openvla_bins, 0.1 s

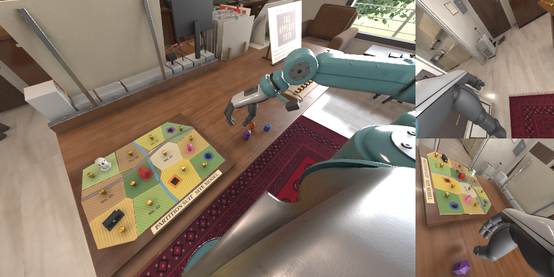R 107 -58 486, -1 62 78, -97 -20 14, 28, tips 15 25 125, 23 68 126, 6 68 126. L -389 433 -180, 0 62 78, 98 16 -13, 96, tips 15 12 123, 21 -106 124, 4 -106 125. Base. Head -39 52. Camera 437, 0 -62 -78

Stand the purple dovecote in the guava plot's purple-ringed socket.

137 132 132 128 128 127 75 128 128 128 128 128 128 128 128 128 128 128 128 128 128 128 255 128 128 128 128 128 128 128 128 128 128 128 128 128 128
